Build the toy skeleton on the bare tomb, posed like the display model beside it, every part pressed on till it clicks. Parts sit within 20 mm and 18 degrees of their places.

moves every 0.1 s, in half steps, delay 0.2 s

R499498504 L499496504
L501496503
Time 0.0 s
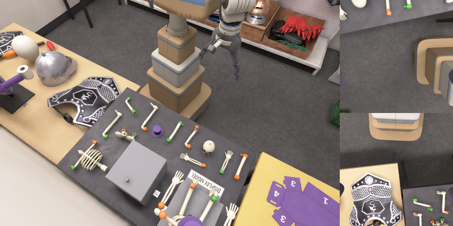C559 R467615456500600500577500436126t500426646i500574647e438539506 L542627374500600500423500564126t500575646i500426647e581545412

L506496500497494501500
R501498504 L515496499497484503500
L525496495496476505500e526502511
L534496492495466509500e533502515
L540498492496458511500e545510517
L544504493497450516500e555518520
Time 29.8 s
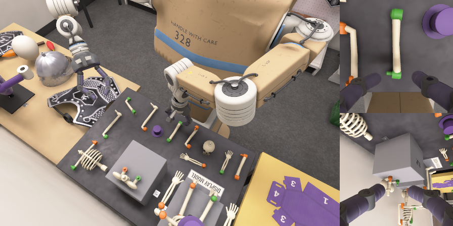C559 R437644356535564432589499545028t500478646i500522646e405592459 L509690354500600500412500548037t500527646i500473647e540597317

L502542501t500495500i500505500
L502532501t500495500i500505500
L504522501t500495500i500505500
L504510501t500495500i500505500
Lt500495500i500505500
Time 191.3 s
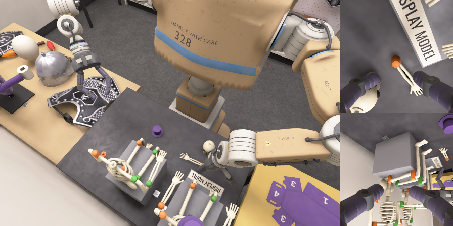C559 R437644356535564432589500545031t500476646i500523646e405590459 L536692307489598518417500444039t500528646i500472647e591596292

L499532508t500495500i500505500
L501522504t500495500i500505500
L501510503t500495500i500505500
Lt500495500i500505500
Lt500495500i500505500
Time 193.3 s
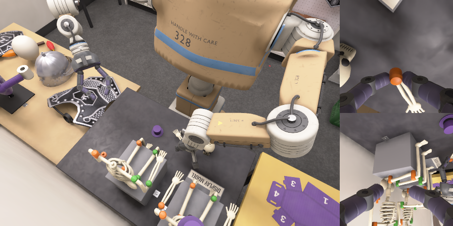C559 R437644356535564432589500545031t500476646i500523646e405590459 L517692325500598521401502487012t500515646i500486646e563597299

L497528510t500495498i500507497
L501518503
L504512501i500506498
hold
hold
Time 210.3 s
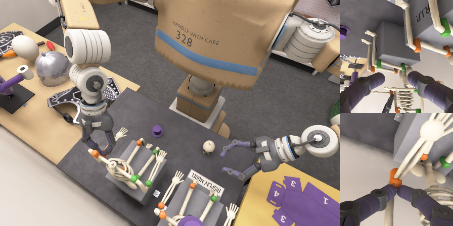C559 R449641302493591458598500482000t500492645i500508646e437566381 L541644295423564498502500400028t500522646i500478646e647593314

hold
hold
R499500504503500499500t500533477i500455462 L482516515511502493500t500513500i500488500
R498472508501498498500t500516490i500474483 L468536534524502485500t500524500i500477500
R488474523498488493500t500494499i500502497 L462548551531502474500e432498444
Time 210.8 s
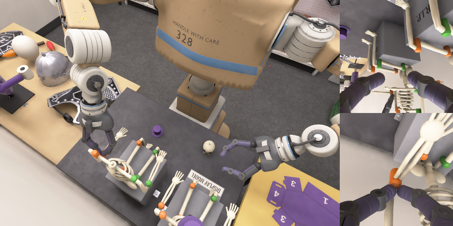C559 R449641302493590458598500483000t500492645i500508646e437567381 L541644295424565499502501400028t500522646i500478646e646593314

R478498548498476487500t500482503i500517502 L464554566532502466500t500513500e411496437
R471524570494466481500 L467562576533502458500e391498435
R467540584488462477500 L473568575531500451500
R468536593481462479500e405548616 L486566569520498444500
R470528604474462483500i500502500 L496564564513494439500
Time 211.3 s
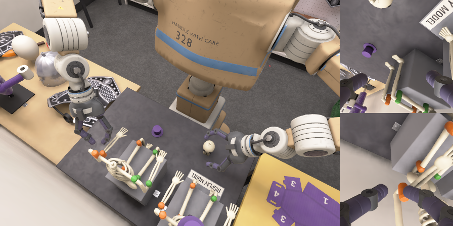C559 R445642312511589456599489502022t500480646i500518646e423567392 L532661311446581523505530405073t500546646i500456646e626593299

R475514610470466490500 L506554552502492442500
R479504611468472496500 L513548544491492443500e357488500
R486496607468478502500 L517538531484490446500e360472511
R491490594470482507500 L518526516477488453500e373466522
R496488578474486508500 L518518504476490463500e396468529
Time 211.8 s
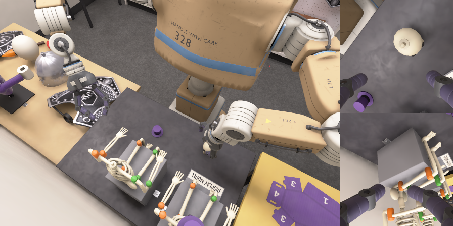C559 R438647340534573441592486536027t500478646i500522647e403581431 L533677325494597524528525407074t500546646i500455646e589593292

R499488563480492510500 L513510498477492474500e418476532
R503492535489496507500 L509504499486496485500e451486520
R503496511 Le480494510
L503498499
hold
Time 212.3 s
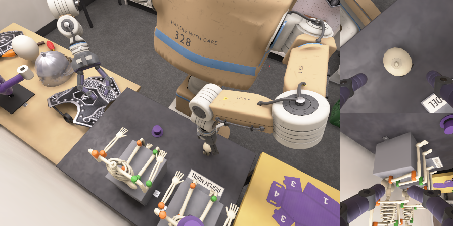C559 R437644356535564431589500545027t500478646i500522647e405590459 L537681326519598508539500408074t500546646i500455646e564586299

hold
hold
R504496499
R505496497 L506498502
R505496497
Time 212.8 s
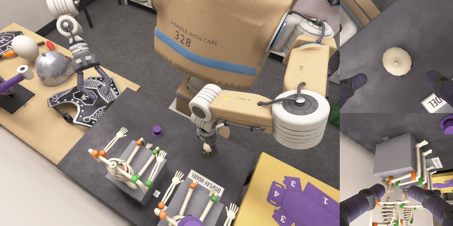C559 R437644356535564432589500545027t500478646i500522647e405590459 L537681326519598508538500408074t500546646i500455646e564585299

hold
L502498501
hold
L504506501t500495500i500505500
L510530503
L513546504t500495500i500505500
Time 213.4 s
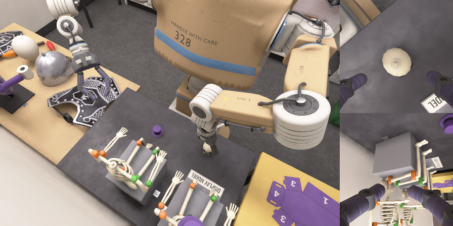C559 R437644356535564432589500545027t500478646i500522647e405589458 L537681326519598508538500408074t500546646i500455646e564585299

L513548504t500495500i500505500
L510540503t500495500i500505500
L508530502500500500500t500495500i500505500
L507520504t500495500i500505500
Lt500495500i500505500
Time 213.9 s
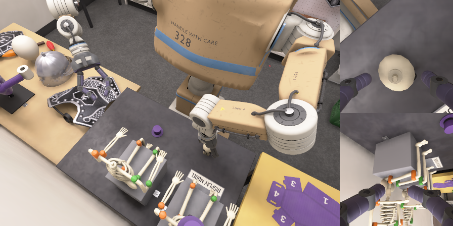C559 R437644356535564432589500545027t500478646i500522647e405589458 L539692326519598508538500408060t500538646i500462646e564593299

Lt500495500i500505500
L503498499t500495500i500505500
Lt500495500i500505500
Lt500495500i500505500
Lt500499500i500501500
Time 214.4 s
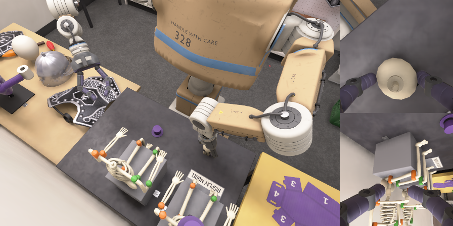C559 R437644356535564432589500545027t500478646i500522647e405589458 L540695327519598508538500408046t500531646i500469646e564596299

Lt500495498i500508498
Lt500491497i500514496
Lt500489497i500517496
Li500516496
Lt500489497i500517496
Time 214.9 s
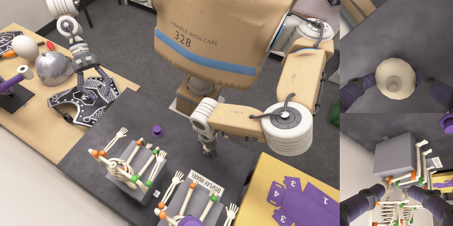C559 R437644356535564432589500545027t500478646i500522647e405589458 L540695327519598508538500408041t500528646i500471646e564596299

Li500516496
hold
Rt500498500i500502500
R511484497496490505500t500486500i500514500 L502486501
R524466491491478514500t500477500i500523500 L503468499
R535454488487468521500 L513458494503506499500
R542448488483462526500 L526456485509516499500
R544448487482456530500 L530460480516530501500
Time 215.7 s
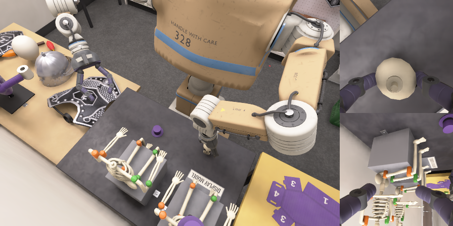C559 R440640354538564433583508555058t500462647i500536647e404588457 L540691326519598508538500407040t500528646i500471646e564593299

R545450490481454532500 L525468481522540505500
R545452491478452535500 L515470486525548508500
R544458493479452533500 L505472491526552511500e518474497
R544462495479452533500 L496468494527554513500
R542466495479452533500e504464461 L489466496528552517500
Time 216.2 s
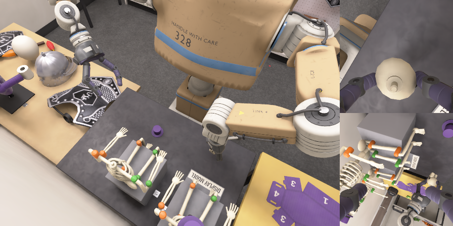C559 R452627351546565439547541578073t500455646i500545647e403582449 L545681322520596519504518402040t500528646i500471646e574586296

R542472495481450534500e505462458 L484466499527552521500
R542476493479450533500e508466456 L479466500525550525500
R540480492477450531500e510470457 L477464501525550527500
R540484492478452529500 L472462501522548528500
R541488490478450529500 L470460503522550530500
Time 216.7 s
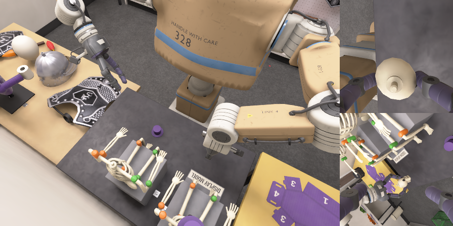C559 R462620350551569449492563577073t500455646i500545647e405572438 L540673321515593534454537419040t500528646i500472646e577580296

R542494488479450527500 L467460504521550532500
R542498486477450524500 L465458503521548534500
R543498484476448522500 L465456503518546535500
R545502483474446521500 L464454507517546537500
R547508484475446519500e522486446 L461454509515546538500
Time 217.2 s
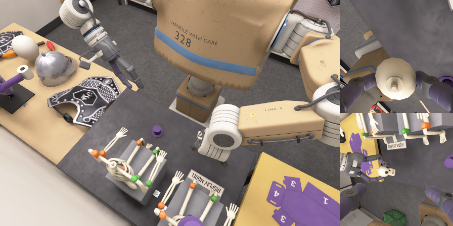C559 R473619346555573460444568548073t500455646i500545647e408565426 L531662322507588547414529458040t500528646i500472646e577575297

R548512482474448517500e524488447 L459454510515544538500
R549514480472448514500 L456450511514544540500
R546518481474450510500 L458450514512544540500
R546520481476454509500 L455450517512544540500
R541518484479460508500 L455452521510540539500
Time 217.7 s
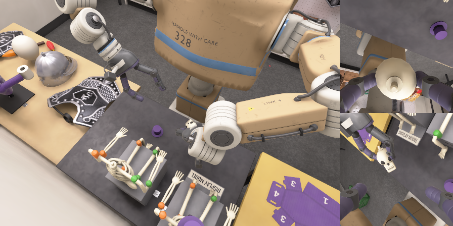C559 R486622341561574471422562496073t500455646i500545647e414562412 L519649325498581558400497502040t500528646i500472646e574570299

R536518486479466506500 L456454526509536537500
R525512493487478502500 L457460528509530530500
R511504499 L458466533507526523500
R502498501498500499500 L470478526506516515500
L487490513
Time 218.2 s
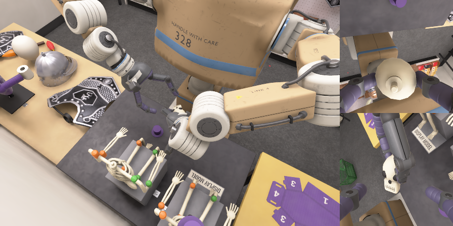C559 R495627337564573479425555463073t500455646i500545647e419564400 L506637331495575566413464533040t500528646i500471646e568566303

hold
hold
R514514496500498500500t500502500i500498500
R524528491500496500500t500505500i500495500 L503498503
R528530490500496500500
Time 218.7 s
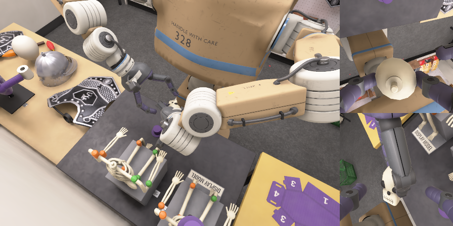C559 R495627337565573478425555462073t500455646i500545647e419564400 L503635333495573568416460537040t500528646i500471646e565566304

R525524493t500505500i500495500
R520518498t500505500i500495500
R513512500t500505500i500495500
R508506501t500505500i500495500
Rt500505500i500495500
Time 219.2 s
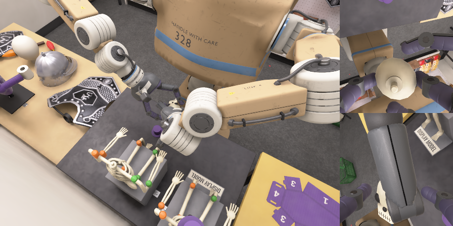C559 R501635334565573480426555461060t500462646i500538647e422568393 L503635333495573568416460537040t500528646i500471646e565566304

Rt500505500i500495500
Rt500505500i500495500
Rt500506500i500495500
Rt500501500i500495500
Ri500495500
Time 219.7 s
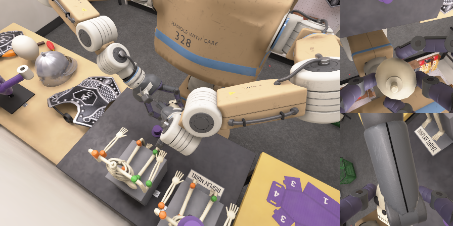C559 R502635334565573480426555461047t500468646i500532647e422569393 L503635333495573568416460537040t500528646i500472646e565566304

Ri500495500 Lt500492498i500512497
Rt500507499i500495499 Lt500497499i500504499
Rt500512497i500490497 Lt500501500i500499500
Rt500515496i500485495 Lt500503500i500497500
Ri500484495 Lt500505500i500495500
Ri500483495 Lt500511500i500489500
Lt500510500i500491500
Lt500507500
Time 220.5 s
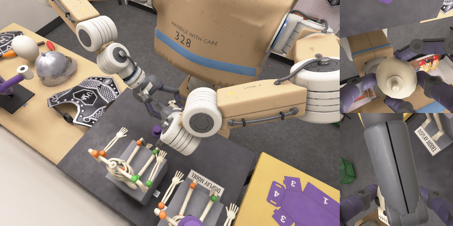C559 R502635334565573480426555461040t500471646i500528647e422569393 L503635333495573568416460537046t500532646i500469646e565566304

Lt500502500
hold
L502496501
L503484490
L503474478
L502468467501490498500
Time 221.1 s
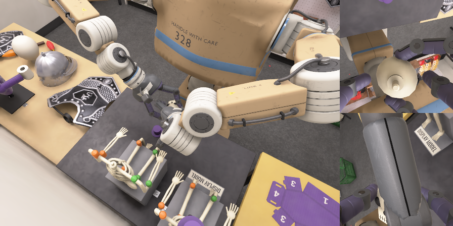C559 R502635334565573480426555461040t500471646i500528647e422569393 L503635333495573568416460537064t500541646i500460646e565566304

R500496500498502499500 L503468457501478496500
R496490486493504502500 L505480451504464495500
R492482472489508507500 L507494452509454492500
R484472457482514509500 L514502450511446491500
R480464445478518510500 L520508452512442489500
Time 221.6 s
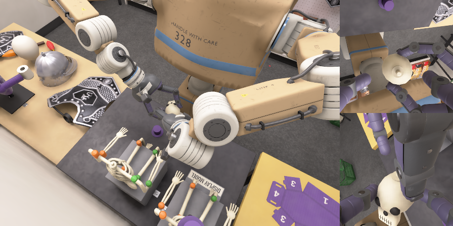C559 R501635333565573477425554461040t500471646i500528647e422568393 L503629323486572568411461522064t500541646i500460646e569564303

R471456434471522512500e511472504 L526512452512440489500
R463450427467526512500 L529516455512442489500
R458444423464530514500 L534520459514444490500
R451442423462532515500 L540522462516444490500
R446440428459532516500 L545524466516442490500
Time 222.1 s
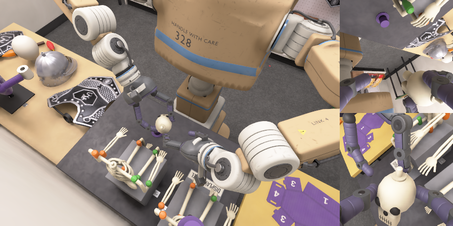C559 R494625316551570450414537465040t500471646i500528647e424562394 L508632309457568560410471468064t500541646i500460646e590575294

R440440432459532516500 L548526469516442490500
R439444442461532517500 L552524475513444492500e591530519
R436450452461532517500 L555522478513442494500e594524528
R443460467466528514500 L557518485514442496500
R451470476473524512500 L560516490512444495500
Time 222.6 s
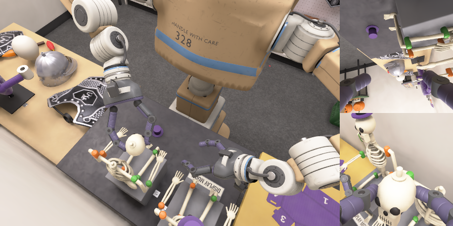C559 R478609295522551417402514483040t500471646i500528647e427558394 L520639298435565540438486422064t500541646i500460646e617586296

R464494486482518511500 L558512496511448497500
R478512495489512507500 L555508499509450499500
R491512501 L547504503506458500500
L540500507506466500500
R499498504498500499500 L521498507503482499500
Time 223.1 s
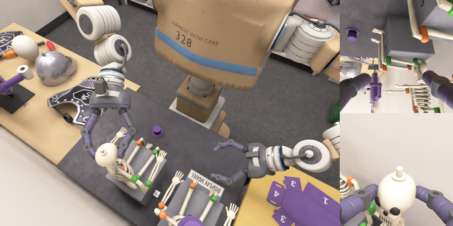C559 R466604288500533406400501500040t500471646i500528647e428559392 L536644294424564510485497401064t500541646i500460646e641592308

L505498504500494500500
L499498502
hold
hold
hold
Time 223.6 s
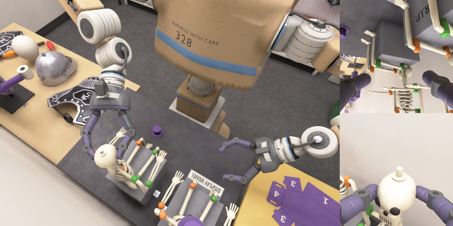C559 R465605288500532405400501501040t500471646i500528647e428560392 L541644294423564498502500400064t500541646i500460646e647593314

L499496504
R499496504 L496496505
hold
hold
hold
R498502508504500506500
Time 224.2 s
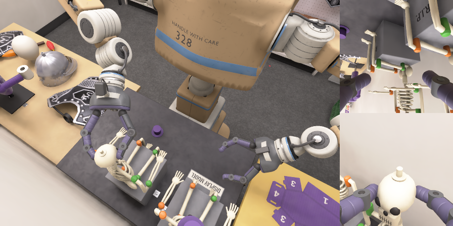C559 R466605288500532405400501501040t500471646i500528647e428560392 L541644294423564499502500400064t500541646i500460646e647593314

R497508510507502511500
R498510508504502508500
R499510504
hold
hold
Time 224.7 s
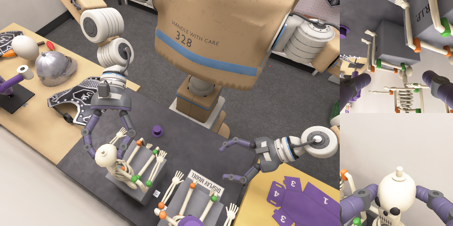C559 R465607289497535406400496501040t500471646i500528647e429559391 L541644294423564499502500400064t500541646i500460646e647593314

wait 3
R499498504
hold
hold
R499498504
hold
hold
R499498502
R499502502
R499504502e506500496
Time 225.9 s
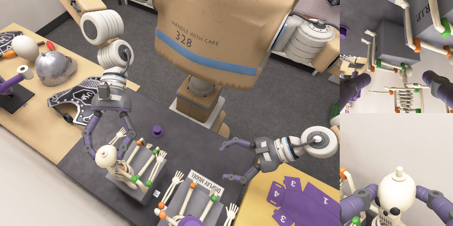C559 R465608289497535406400496502040t500471646i500528647e429560391 L541644294423564499502500400064t500541646i500460646e647593314

R501504504
R501504504
R499506504
hold
hold
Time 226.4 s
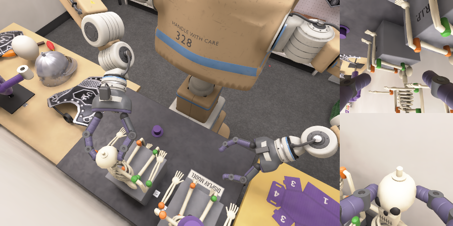C559 R465609288497535406400496502040t500471646i500528647e430560391 L541644294423564499502500400064t500541646i500460646e647593314

R499500502
R501494504
R501494504
R501494504
R501498504i500482494
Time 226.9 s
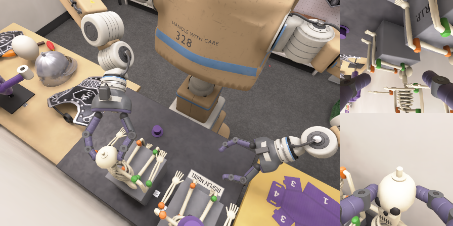C559 R465609288497535406400496502040t500471646i500528647e430559391 L541644294423564499502500400064t500541646i500460646e647593314

R501502504
R501504504
R501506504
hold
hold
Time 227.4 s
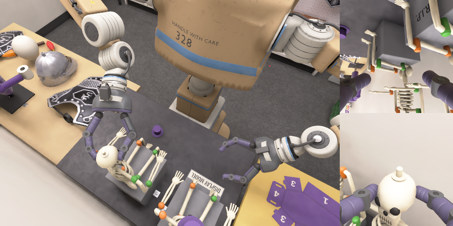C559 R465609289497535406400496502040t500471646i500528646e430560391 L541644294423564499502500400064t500541646i500460646e647593314

R499498504
R499494504
R499494502
R501494503
R501498504
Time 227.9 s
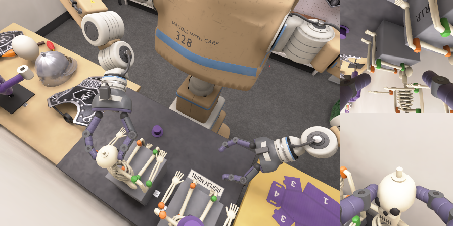C559 R465609289497535406400496502040t500471646i500528646e430559391 L541644294423564499502500400064t500541646i500460646e647593314

R501502504
R499504504
R499506504
hold
hold
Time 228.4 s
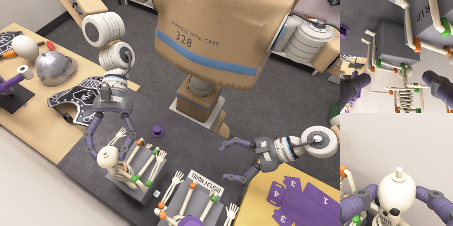C559 R465610289497535406400496502040t500471646i500528646e430560390 L541644294423564499502500400064t500541646i500460646e647593314

hold
R499500504
R499504504
hold
hold
hold
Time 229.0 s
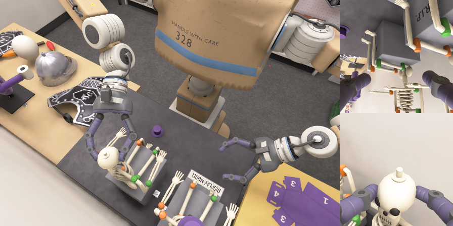C559 R465611289497535406400496502040t500471646i500528646e429561390 L541644294423564499502500400064t500541646i500460646e647593314

Rt500506499i500491498
Rt500499500i500499500
Rt500498500i500502500
Rt500496500i500504500
Rt500491500i500510500
Rt500491500i500510500
Rt500494500i500507500
hold
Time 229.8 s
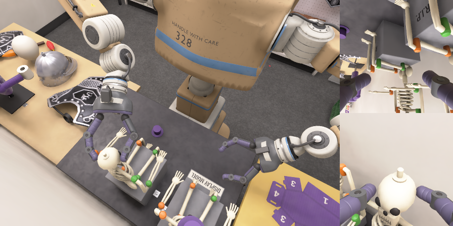C559 R465611289497535406400496502053t500464646i500534646e429561390 L541644294423564499502500400064t500541646i500460646e647593314

hold
hold
R501494511
R501488523
R498474520503500503500
R494458500509502505500
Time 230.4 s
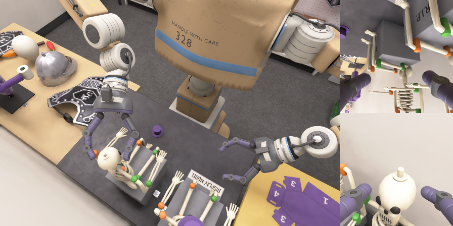C559 R465611290497535406400496502061t500461646i500539646e429560390 L541644294423564499502500400064t500541646i500460646e647593314

R494444481515504505500
R492436474520508502500
R495442482526512498500
R499456496530516493500
R504478508531518489500
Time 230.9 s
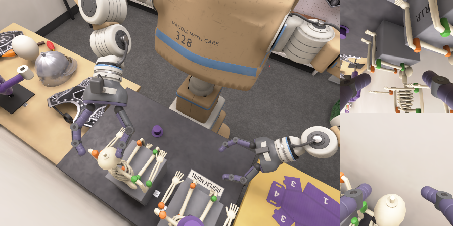C559 R464598287492547412400493505061t500461646i500539646e435552392 L541644294423564499502500400064t500541646i500460646e647593314

R506500513528516486500
R506508513518512489500
R501506509
hold
R499498504500500500500
